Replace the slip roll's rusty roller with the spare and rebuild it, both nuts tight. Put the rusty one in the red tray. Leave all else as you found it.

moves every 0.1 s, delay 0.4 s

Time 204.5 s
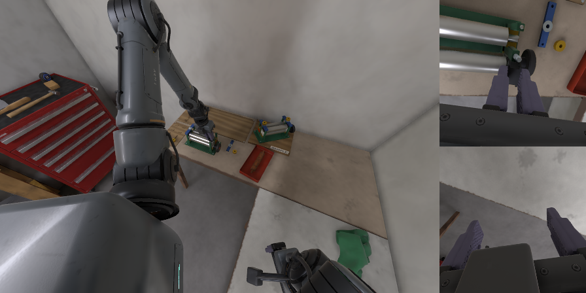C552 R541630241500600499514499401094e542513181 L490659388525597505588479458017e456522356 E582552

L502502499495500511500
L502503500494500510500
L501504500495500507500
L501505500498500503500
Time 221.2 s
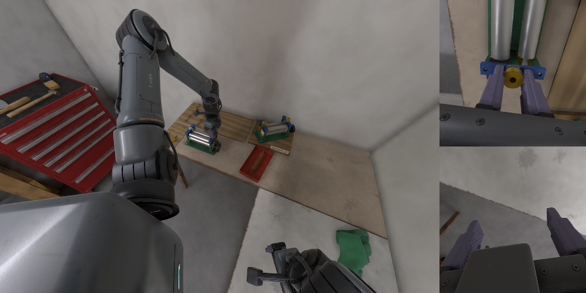C552 R541630241500600499514499401094e542513181 L493659393501600500549500587027e452532362 E582552

L500501500500546501500e515492498
L500501500500553500500
L500501500500553500500
L500501500500554500500
L500501500500554500500e519491496
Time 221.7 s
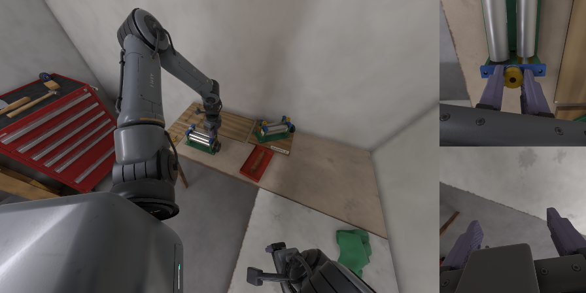C552 R541630241500600499514499401094e542513181 L493659393500600500568500573027e454532362 E582552

L500501500500553500500
L500501500500553500500
L501501500500553500500
L501501500500553500500e522495495
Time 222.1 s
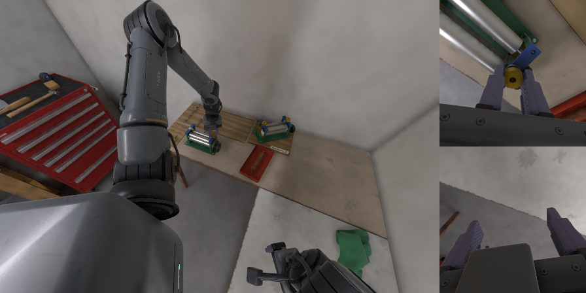C552 R541630241500600499514499401094e542513181 L493659393500600500600500501027e460528360 E582552

L501501500500554500500
L501501500500554500500
L501501500500553500500
L501501500500553500500e523499494
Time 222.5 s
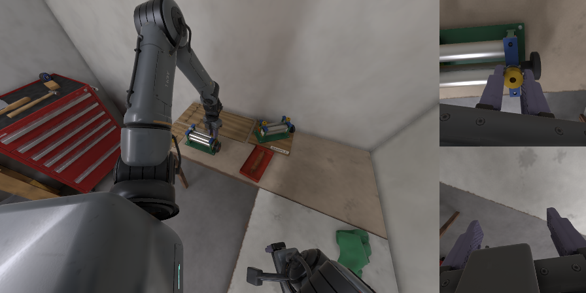C552 R541630241500600499514499401094e542513181 L493659393500600500570500429027e468525358 E582552

L501501500500554500500
L501501500500554500500
L501501500500553500500
L501501499500553500500e513502497
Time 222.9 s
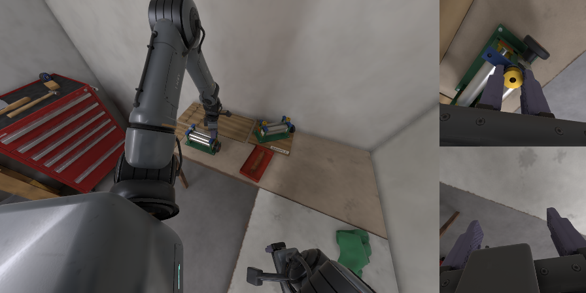C552 R541630241500600499514499401094e542513181 L493659393500600500496500400027e478523356 E582552

L501501499500553500500
L501501499499550500510
L501501499499531500508
L501501499500511500500
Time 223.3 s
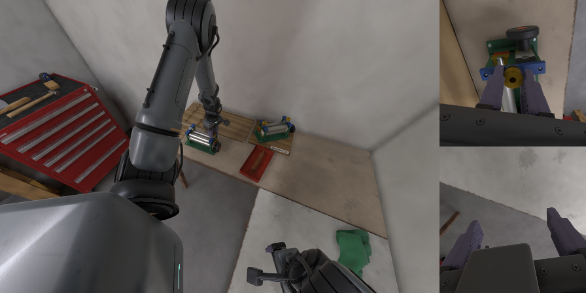C552 R541630241500600499514499401094e542513181 L493659393500600500425500434027e487523353 E582552

hold
hold
hold
hold
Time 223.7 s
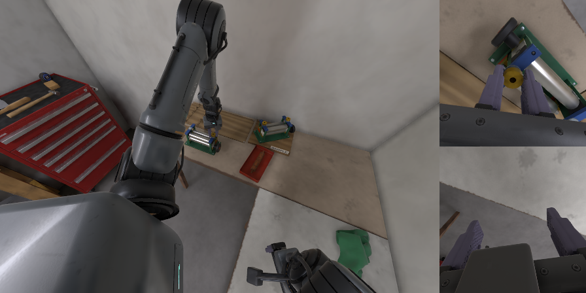C552 R541630241500600499514499401094e542513181 L493659393500600500401500486035e492524352 E582552

hold
L499500500500477500500
L499500500500455500500
L500500500500448500500
L500500500500447500500
L500500500500447500500
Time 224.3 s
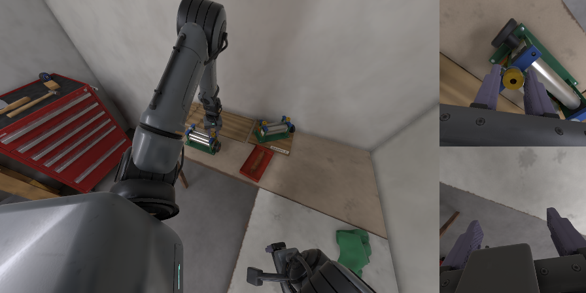C552 R541630241500600499514499401094e542513181 L493659393500600500401500486035e493524352 E582552

L500500500500447500500
L501500500500448500500e482501505
L500500500500448500500
L500500500500447500500
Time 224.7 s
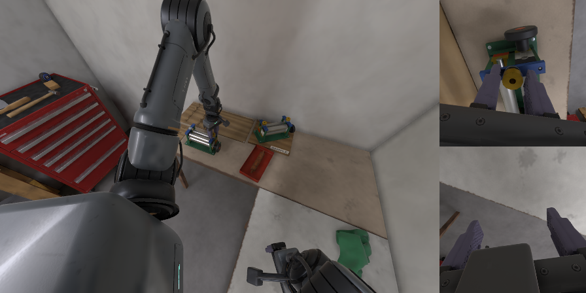C552 R541630241500600499514499401094e542513181 L493659393500600500436500423035e483523354 E582552

L500500500500447500500
L500500501500447500500
L500499501500447500500
L500500500500447501500e485505503
